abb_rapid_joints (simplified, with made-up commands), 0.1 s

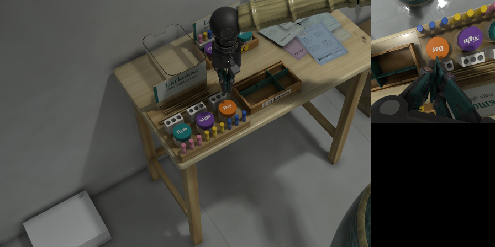R joints 111 13 69 91 -67 -75 -87, 731 123 117, -4 1 -100, 38 92 -1, 2. Torso joints 441. Camera -190 521 1324, 56 -16 -81, -35 -93 -6
MoveAbsJ [110.9,13.3,69.0,90.7,-66.6,-75.1,-87.3], v10, fine, tool0;
g_MoveTo 2.3;
Set_torso [441.3];

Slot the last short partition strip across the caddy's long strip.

MoveAbsJ [111.0,16.6,69.1,93.1,-67.2,-76.3,-96.9], v200, fine, tool0;
g_MoveTo 0.0;
